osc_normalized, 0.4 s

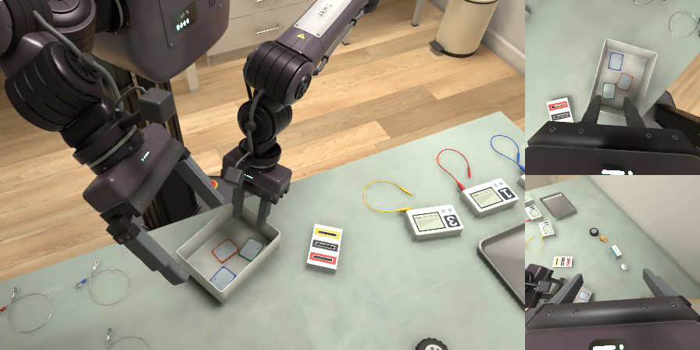R 417 -368 334, 65 4 -76, 31 -93 22, 110. L 367 -194 100, 1 -28 -96, -100 -2 -1, 40. Camera 622 -544 761, -34 52 -78, 85 53 -1

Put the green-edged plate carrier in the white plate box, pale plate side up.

[0.001, 0.006, 0.002, 0.000, 0.000, 0.000, -1.00, 0.000, 0.046, 0.304, -0.186, -0.003, 0.003, -0.08]
